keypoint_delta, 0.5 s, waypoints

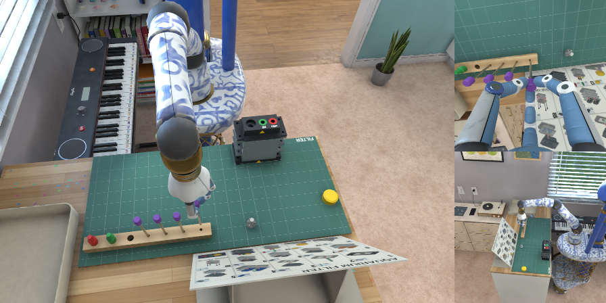R -64 676 345, 5 100 3, 87 -3 -48, 12, tips 0 -12 146, 13 8 146, -13 7 146. Base. Camera 873, 2 81 59, 100 -2 0

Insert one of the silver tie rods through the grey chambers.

R560414579507500493486501504t500513493i482490489m517490489 B500500500
